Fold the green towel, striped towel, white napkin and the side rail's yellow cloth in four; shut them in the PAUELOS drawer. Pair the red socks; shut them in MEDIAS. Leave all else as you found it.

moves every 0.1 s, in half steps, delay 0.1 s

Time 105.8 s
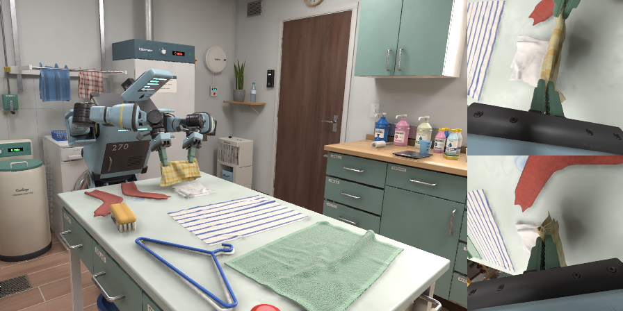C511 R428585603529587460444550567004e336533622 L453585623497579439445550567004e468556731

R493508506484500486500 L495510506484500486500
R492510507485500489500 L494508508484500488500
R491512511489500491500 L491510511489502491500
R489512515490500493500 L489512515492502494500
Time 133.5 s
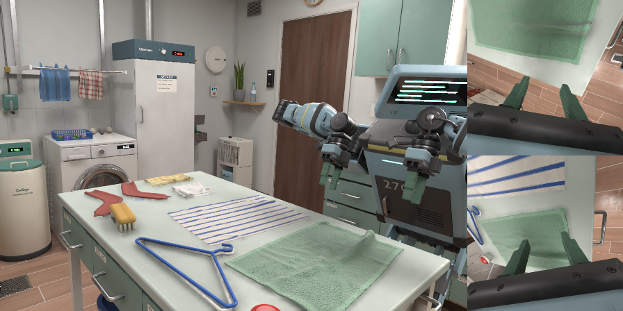C511 R579577512473590467570542558056e557523597 L618569457473594478572534560055e690540422

B501508500
B501507500
B500505500
B500503500
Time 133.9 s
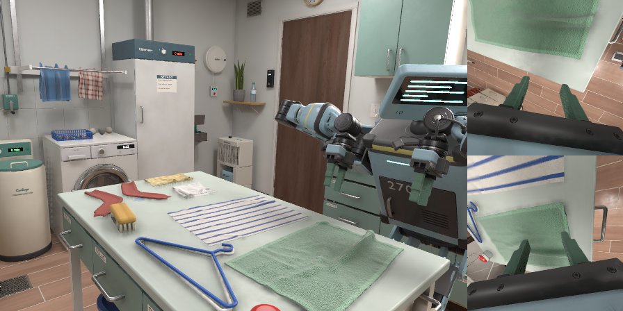C511 R581577509473590467570542558056e559523594 L620569454473594478572534560055e692540420

hold
hold
hold
hold
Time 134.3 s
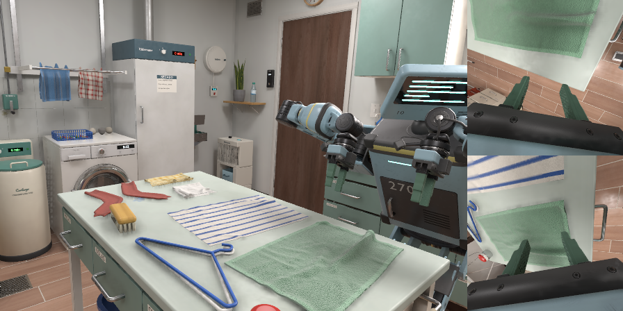C511 R582577509473590467570542558056e559523594 L621569454473594478572534560055e692540420

R498500499500500500505 L500500500500500500505
R489504491503500499500 L491506496501500498500e499492502
R477508483503500497500 L481514489502500496500e498486504
R464512473507500494500 L469522481504498495500e492496503
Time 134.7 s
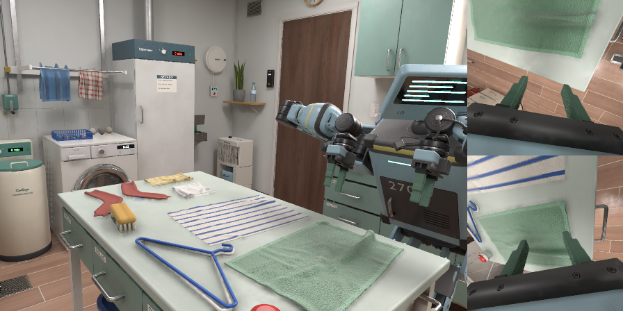C511 R580577508474591468570541559061e559524593 L620570453474594478573534560060e692538420

R453514463510498493500 L460528477504498495500e480510504
R449516459510498493500 L455530473505498494500e473518505
R450516461510500493500 L456530475505498494500e472514507
R450516461510500493500 L456530475505498494500
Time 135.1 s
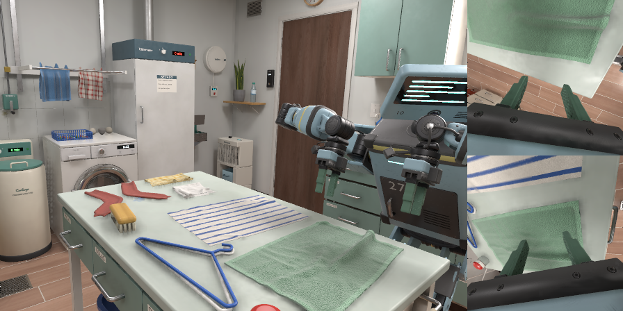C511 R570580500479594474571533562061e558527586 L611576448479596482573528562060e687541421

R451518462510500493500 L458530476505498494500
R450520461511498494500 L456532475507498494500
R451522462512498492500 L456532475508498493500
R453524463513500491500 L456536475506498492500
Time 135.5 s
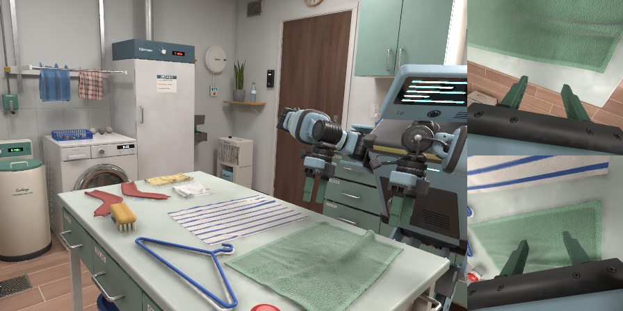C511 R559584492484597482572524565061e558531576 L601583443484598486573521565060e679544424

R452526465513500491500 L456538475506496492500
R455530464512498492500 L456540475509496491500
R457536465510498493500 L458540476508498493500
R459540466508498493500 L457542478508500493500
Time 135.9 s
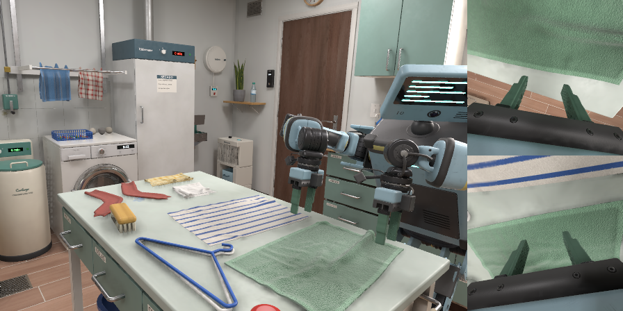C511 R550590485490599491573513567061e560536566 L593590438491599491573513567060e672548427

R462542467506500492500 L457542478508498493500
R467546472509500491500 L463546481509498491500
R471550476509498491500 L470548484509498491500
R484546486505498494500 L483544490505498494500
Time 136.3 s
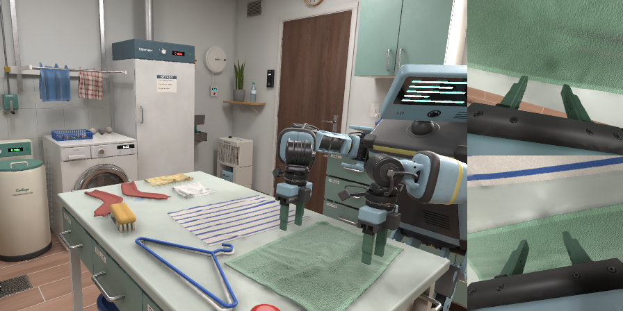C511 R542601478499600499573502568061e566546550 L584601433498600499573502568060e660554436

R495536496 L495534497501500498500e492510507
R499518502 L500518500
R500504500
L500502500
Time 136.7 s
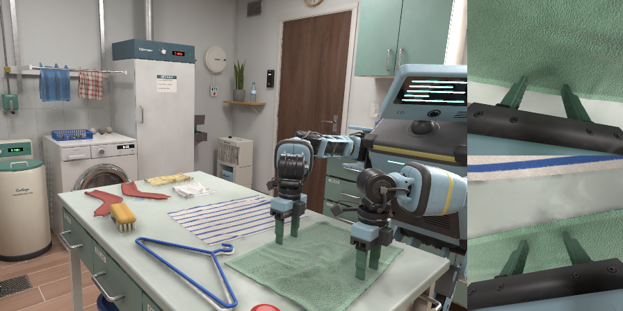C511 R540607477501600500573500569061e567549548 L582607432500600500573500569060e659555437

hold
R500500500
R500502500 L500502500
R500506500 L500506500
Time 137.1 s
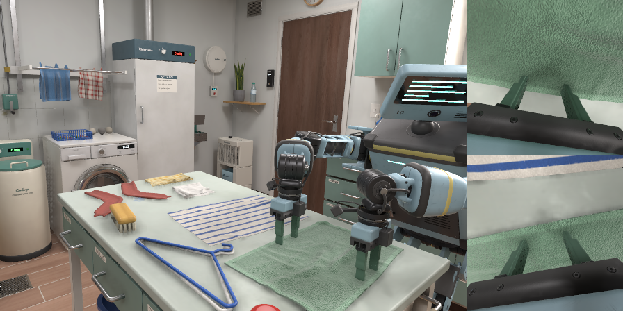C511 R540607477500600500573500569061e567549548 L582607432500600500573500569060e659555437

R500508500 L500508500
R500508500 L500508500
R500508500 L500508500
R500508500 L500508500
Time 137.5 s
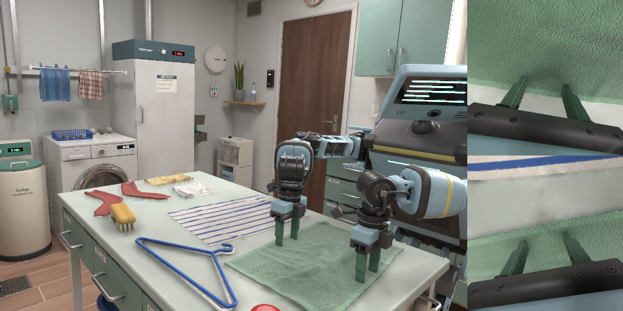C511 R540609476500600500573500569061e567549548 L582609432500600500573500569060e659556437

R500510500 L500508500
R500510500502500501490 L500510500500500500490
hold
hold
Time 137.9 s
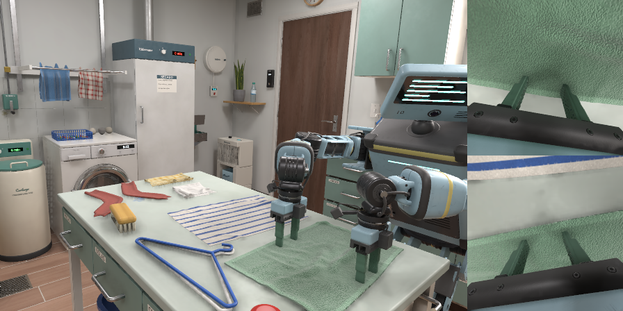C511 R540609477500600500573500569051e567550548 L582609432500600500573500569050e659556437

R498510499500500500497
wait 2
R497508501
hold
R498510499
hold
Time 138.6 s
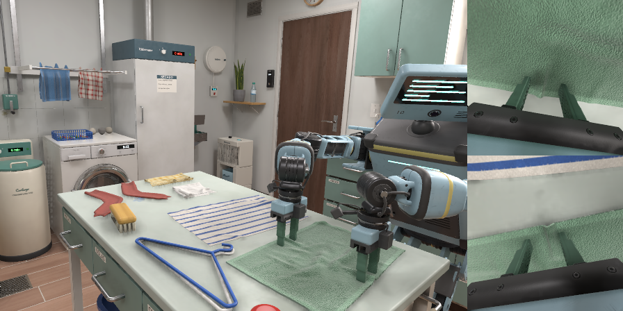C511 R540609477500600500573500569048e567550548 L582609432500600500573500569050e659556437

L499508497
hold
L499510497
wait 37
R498510499500500500490 L499510497498500499490
hold
L499510497500500500495
hold
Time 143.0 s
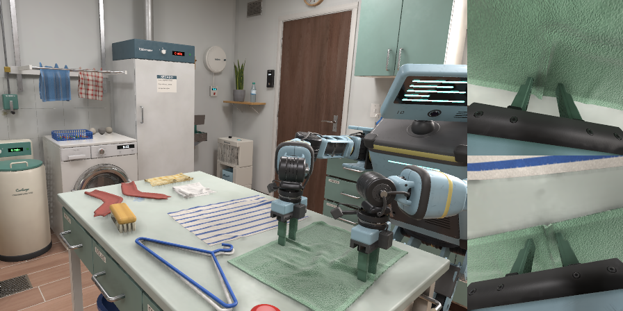C511 R540609477500600500573500569038e567550548 L582609432500600500573500569038e659556437

R498510499500500500490 L501510498500500500490
hold
hold
hold
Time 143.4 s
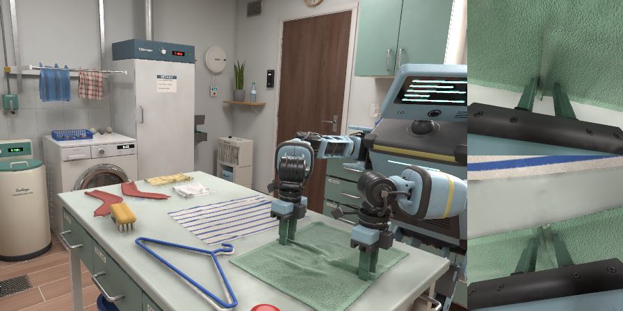C511 R540609477500600500573500569029e567550548 L582609432499600500573500569028e659556437

R498510499501500498490 L499510497501500498490
hold
R500510500500500500497 L498510499498500499497
hold
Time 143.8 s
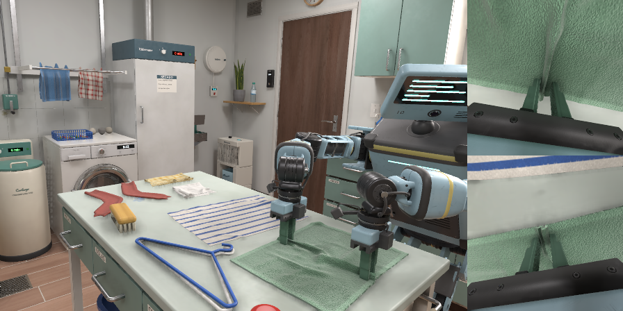C511 R540609477500600500573500569016e567550548 L582609432500600500573500569016e659556437

R498510499500500500492 L498510499500500500492
R498510499502500501492 L498510499500500500492
hold
hold
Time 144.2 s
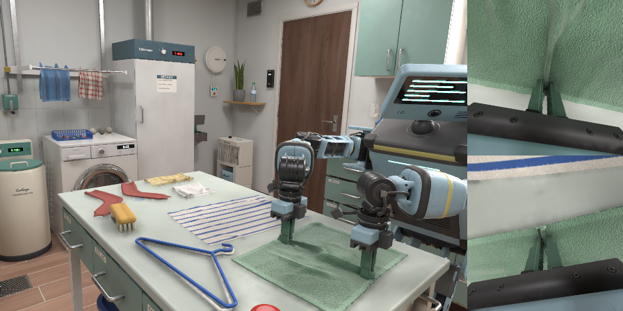C511 R540609477499600500573501568008e567549548 L582609432500600499573501569008e659556437

R500510500501500498500
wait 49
R498502499 L500500500
R498492499 L498490499503500499500
R498478499 L498476499
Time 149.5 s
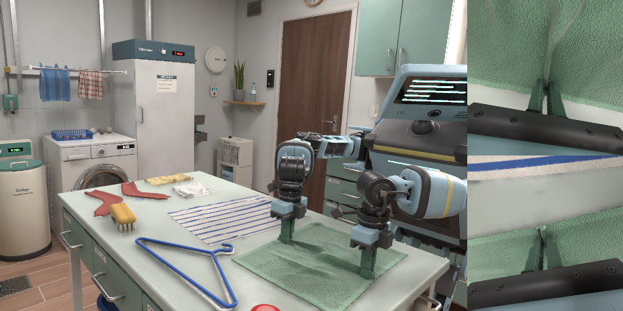C511 R540609477500600500573500568008e567549548 L582609432500600499573500569008e659556437

R498466499 L498464499
R498460499497498503500 L498458499497500503500
R498460499496498505500 L498460499496500505500
R497460501496500505500 L499460497496500505500
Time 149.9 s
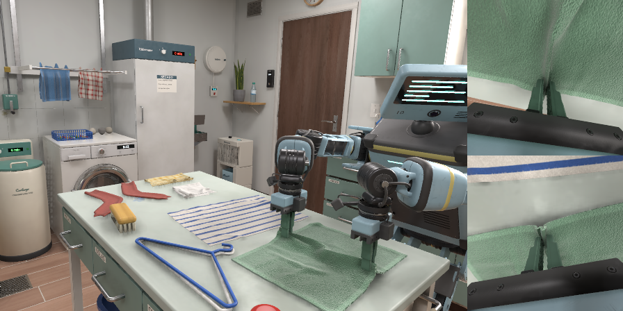C511 R540602476499600499572501569008e567546548 L582602432500600500573500569008e658553438

R498460499497500503500 L499462497496500505500
R498460499497500503500 L498460499497500503500
R499460497497500503500 L498458499497500503500
R496460498497500503500 L498460499497500503500
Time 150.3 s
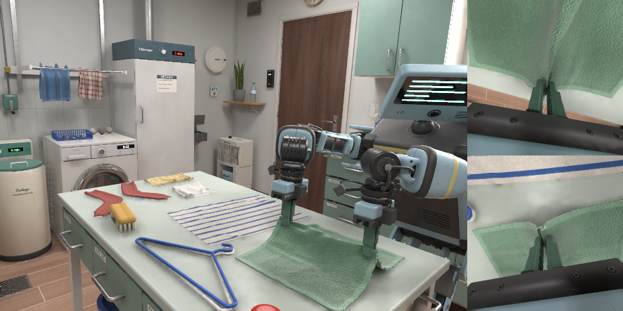C511 R539594476497600496572505569008e567542550 L582593431496600497573505569008e659549437

R496460498497500503500 L496460498497500503500
R496460498496502505500 L496462498496500505500
R496460498495502506500e498488504 L497462497495500506500e508474497
R497460497494502508500e502474510 L496460494494502508500
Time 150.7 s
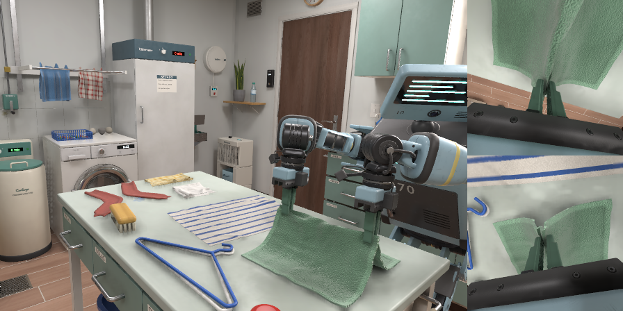C511 R538584476493600493573510568008e567537552 L581584431493600493573510568008e660543437

R498460495494500508500e505470509 L495460496494502508500
R497460497494500508500 L495460496494502508500
R497464497493502506500 L494460493493500506500
R495460496493502506500 L493460492493500506500
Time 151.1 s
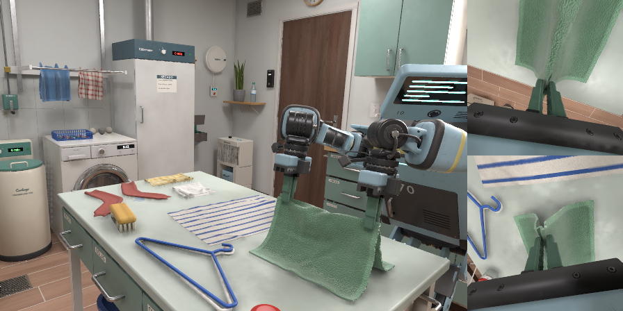C511 R538575475487599489572517567008e568531554 L580575430487599489573517567008e661538438

R495460496495502506500 L494460495495502506500
R498460495494502508500 L494460493494502508500
R498460495492502507500 L493460492492502507500
R494460493491502509500 L490460489491502509500
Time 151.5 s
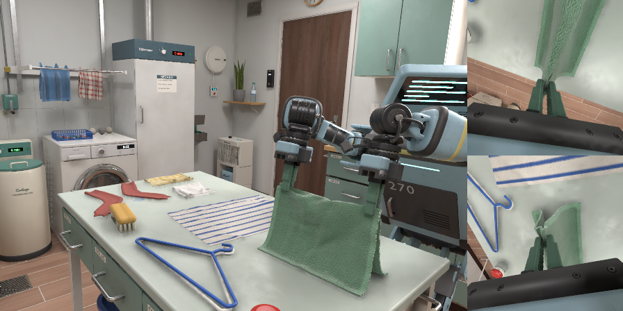C511 R537568474483597485572523565008e568528554 L579567428483597485572523565008e662535438

R491462491491502511500 L487462490491502511500
R488464488491502511500 L485466484491502511500
R485468484491502509500 L481468480491504509500
R482472481491502509500 L475472478491504509500
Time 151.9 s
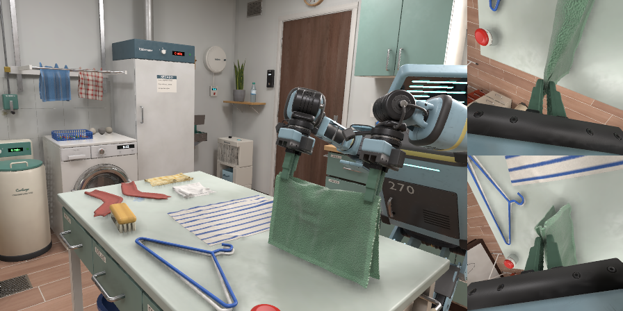C511 R535558472475594478571533562008e570524555 L575558425475594478571533562008e661531440

R481480480491504509500 L473480477491502509500
R480488482493504510500 L478488481494502508500
R484494488495502506500 L483492484495502506500
R492498494497500503500 L492496490
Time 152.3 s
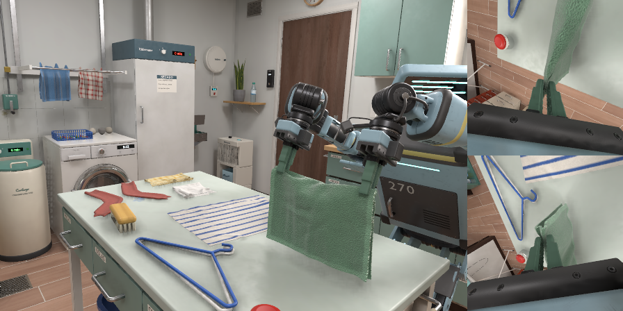C511 R531554468468591474570541558008e572524552 L570554421469591474570540559008e659530443

L496500498
hold
hold
L500500500
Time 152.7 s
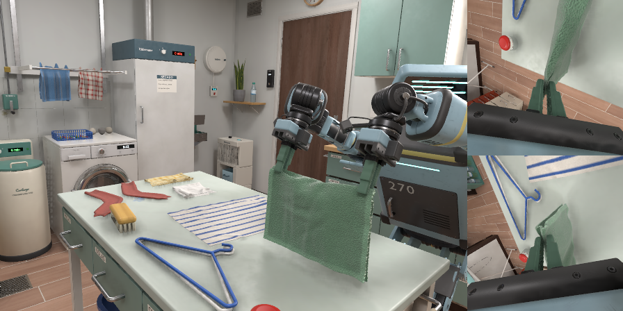C511 R530554467468591473570542558008e572524552 L570554420468591473570542558008e659530443

hold
hold
hold
hold
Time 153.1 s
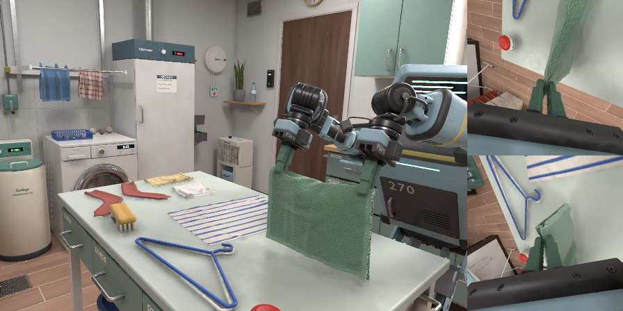C511 R530554467468591473570542558008e572524552 L570554420468591473570542558008e659530443

hold
hold
hold
hold
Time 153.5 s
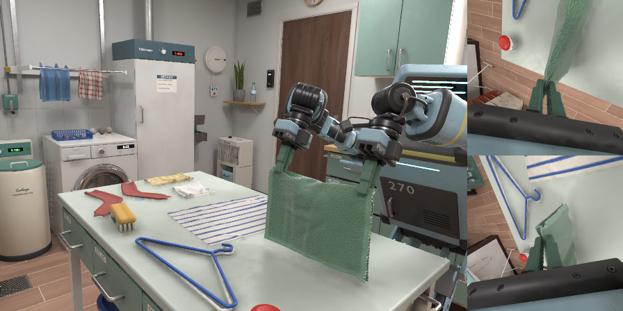C511 R530554467468591473570542558008e572524552 L570554420468591473570542558008e659530443

hold
hold
hold
hold
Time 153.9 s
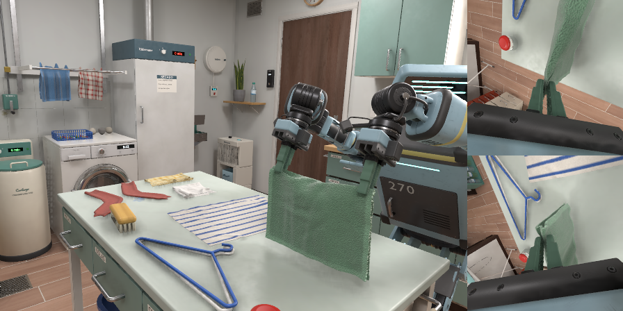C511 R530554467468591473570542558008e572524552 L570554420468591473570542558008e659530443

hold
hold
hold
hold
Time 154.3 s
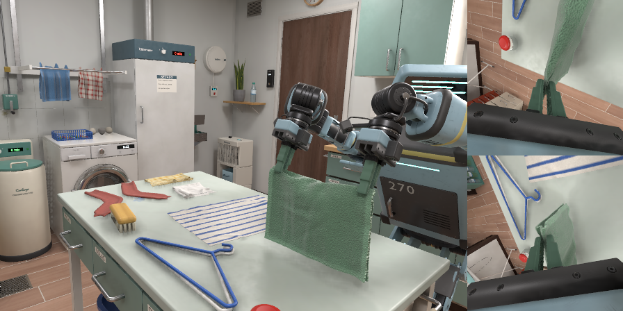C511 R530554467468591473570542558008e572524552 L570554420468591473570542558008e659530443

hold
hold
hold
hold
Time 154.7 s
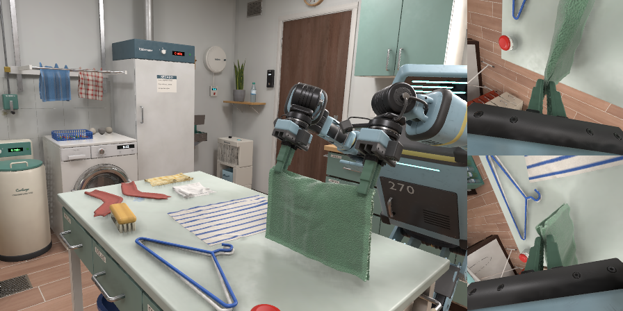C511 R530554467468591473570542558008e572524552 L570554420468591473570542558008e659530443

hold
hold
hold
hold
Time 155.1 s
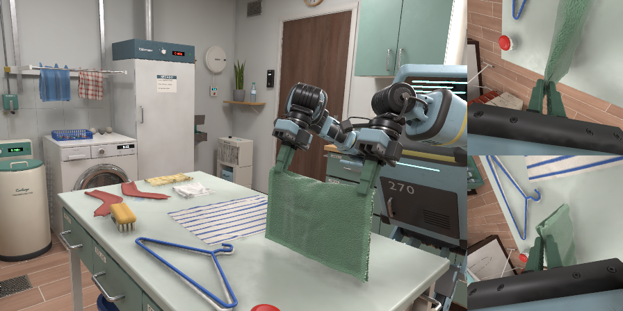C511 R530554467468591473570542558008e572524552 L570554420468591473570542558008e659530443

hold
hold
hold
R504504502498500504500 L503504503498500504500
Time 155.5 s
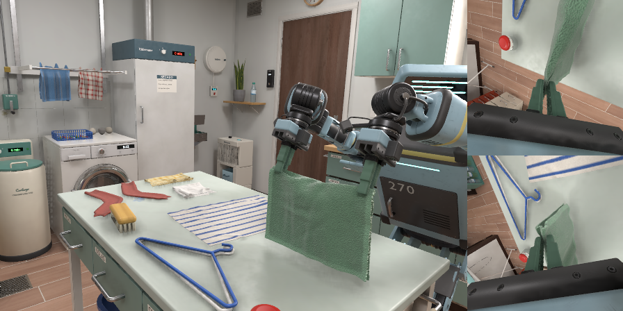C511 R530554467468591473570542558008e572524552 L570554420468591473570542558008e659530443

R510510507497500505500 L507510508496500505500e524502476
R515516511496500505500 L515518511495500506500
R519522515495500506500 L519522515495500506500
R522524519496500505500 L523526517496500505500
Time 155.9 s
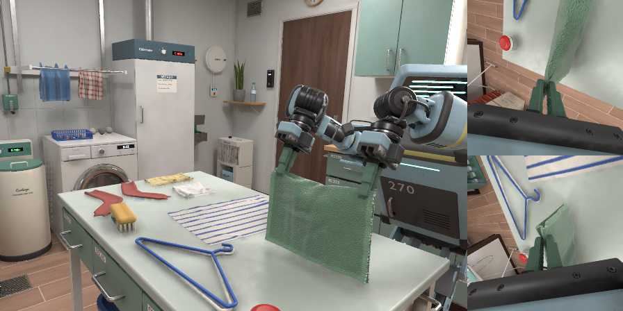C511 R532556468465589471568545557008e569524557 L571556422465589471568545557008e663531438

R522524519496500505500 L522526519496502505500
R520524518496502505500 L520524518496502505500
R521524516496502505500 L521524516497500505500
R523524517496500505500 L521526516497500505500
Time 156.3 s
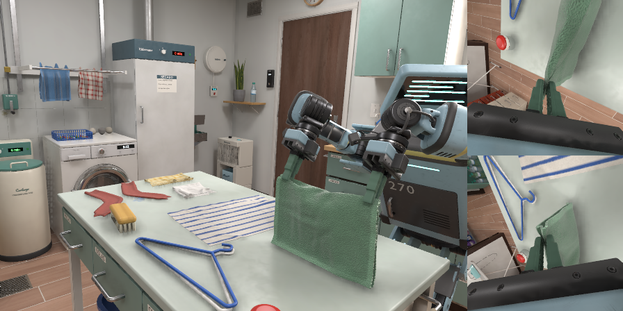C511 R538562473461586468567550555008e564524567 L577562426461586468567550555008e672535431

R522524519496500505500 L521526516496500505500
R519524520497500505500 L520524518496500505500
R520524518498500504500 L522524519496500505500
R523524517497500503500 L523526517e522508486
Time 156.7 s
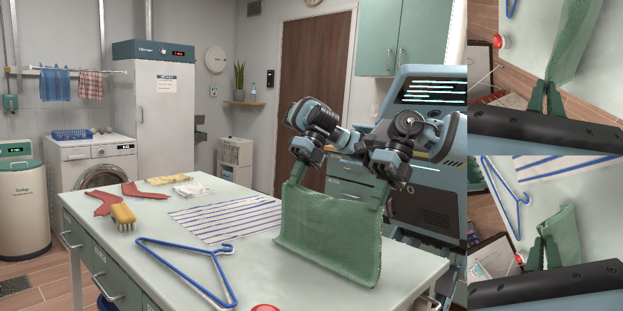C511 R542567476458584466565554554008e562525571 L581567429458584466565554554008e675537428

R522526519497500503500 L521526516498500504500e521504488
R520524518498500504500 L521524516498500504500
R522526519498500504500 L522524519497500503500
R522524519497500503500e496500518 L522524519497500503500
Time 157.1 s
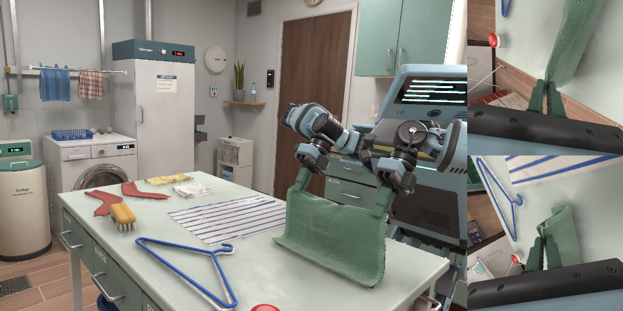C511 R547573481456582464563557552008e560526577 L586573434456582464563557552008e681540424

R522524519497500503500 L522524519498500504500
R522524519498500504500 L523524517498500504500
R522524519498500504500 L523524517497500503500
R522524519498500504500 L522524519497500503500
